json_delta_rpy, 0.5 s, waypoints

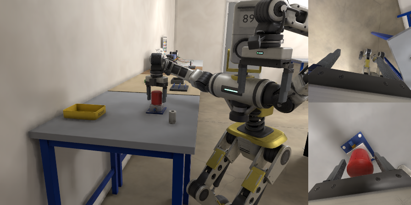R 319 -308 64, 0 0 -100, -39 92 0, 85. L 401 323 229, 0 0 -100, 0 -100 0, 110. Base. Camera 970 675 365, -52 -81 -26, -84 54 0

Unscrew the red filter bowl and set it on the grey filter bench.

{"right": {"position": {"x": 0.0, "y": 0.2, "z": 0.7}, "rotation": {"roll": 0.1, "pitch": 0.0, "yaw": -59.7}}, "left": {"position": {"x": 0.0, "y": 0.1, "z": 0.1}}, "base": {"forward": 0.0, "left": 0.1, "turn_left": 0.0}}
